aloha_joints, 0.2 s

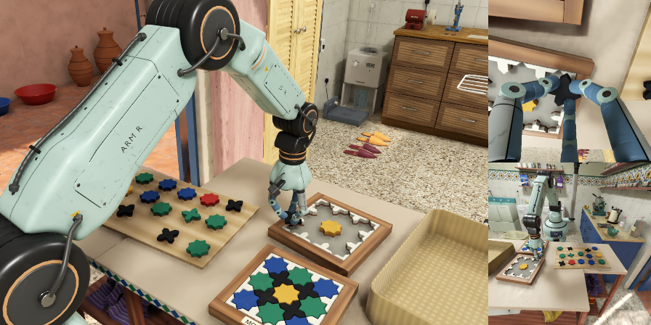R joints 15 41 86 3 46 -72, 535 -143 69, 0 1 -100, 57 82 0, 20, tips 0 -24 146, 7 4 146, -20 11 147. Torso joints 285. Base. Camera -229 -378 641, 80 37 -48, 42 -91 0
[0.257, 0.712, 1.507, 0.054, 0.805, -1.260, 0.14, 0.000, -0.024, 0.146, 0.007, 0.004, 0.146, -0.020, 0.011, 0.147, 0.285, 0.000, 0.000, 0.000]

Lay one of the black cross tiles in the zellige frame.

[0.309, 0.775, 1.390, 0.050, 0.855, -1.325, 0.04, 0.000, -0.020, 0.145, 0.002, 0.003, 0.144, -0.014, 0.008, 0.144, 0.285, 0.000, 0.000, 0.000]
